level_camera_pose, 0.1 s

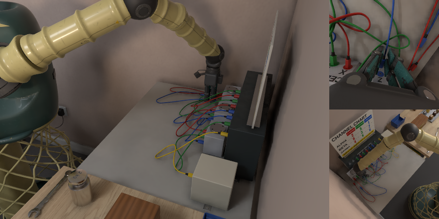R 225 660 1103, 1 100 0, 38 -1 92, 13. Base. Camera 709, 0 55 83, 100 0 0
R556665526501600500538499592013 B500500500

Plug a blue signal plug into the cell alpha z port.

R558665526501600500538499592000
